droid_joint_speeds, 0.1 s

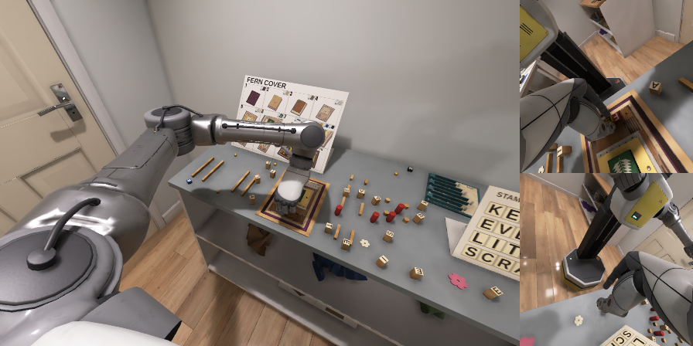R joints 62 85 -52 100 133 -102 -99, 495 -425 152, 0 0 -100, -70 71 0, 10, tips 16 32 134, 16 70 135, 7 47 81, -11 44 71. L joints 69 49 -66 108 112 -99 -105, 521 165 30, 11 0 -99, 99 2 11, 3, tips 16 -37 134, 17 -64 136, 7 -49 68, -11 -46 60. Torso joints 648. Base. Head 28 41. Camera 130 39 534, 66 36 -66, 48 -88 0

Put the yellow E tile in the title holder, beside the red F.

[-0.01, 0.00, 0.00, 0.00, 0.00, 0.00, -0.01, 0.90, 0.000, 0.000, 0.000, 0.000, 0.000, 0.000, 0.000, 0.000, 0.000, 0.000, 0.000, 0.000, 0.08, -0.13, -0.10, -0.41, 0.30, -0.19, -0.18, 1.00, 0.000, 0.000, 0.000, 0.000, 0.000, 0.000, 0.000, 0.000, 0.000, 0.000, 0.000, 0.000, 0.002, 0.000, 0.000, 0.00, 0.00, 0.00]
